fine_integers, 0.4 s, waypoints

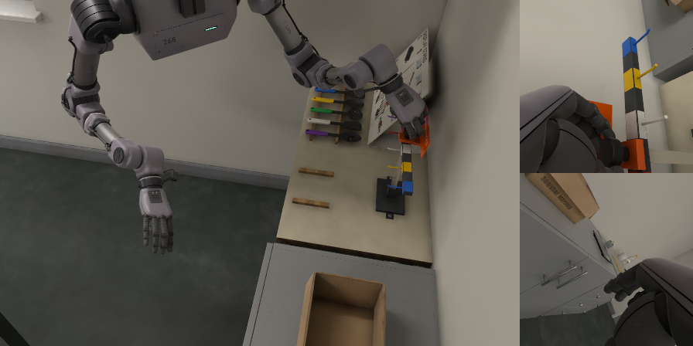R 369 -285 116, 34 -40 -85, 94 4 35, 96, tips 15 -12 123, 26 105 124, 5 106 125, -16 106 122, -40 102 103. L 519 439 290, 7 44 -89, -99 15 -1, 25, tips 15 -28 124, 23 -71 125, 5 -67 125, -11 -40 66, -27 -38 59. Base. Camera 1154 -419 1148, -60 35 -72, 51 86 -1
36886,-28481,11570,18612,18037,-541,9600,1502,-1206,12306,2592,10543,12443,500,10634,12532,-1610,10619,12174,-3972,10203,10318,51860,43880,29020,-17999,20882,4189,2541,1516,-2844,12412,2263,-7087,12512,500,-6682,12525,-1129,-3980,6555,-2711,-3787,5914,0,0,0

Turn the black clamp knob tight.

36835,-28340,11487,18623,18056,-528,9600,1499,-1201,12307,2592,10539,12445,500,10631,12533,-1610,10615,12175,-3972,10200,10320,51729,44187,28963,-8864,25373,2215,738,1860,-5863,11190,2164,-5402,12059,500,-5273,11869,-1137,-4017,6029,-2713,-3784,5531,-1,5,1
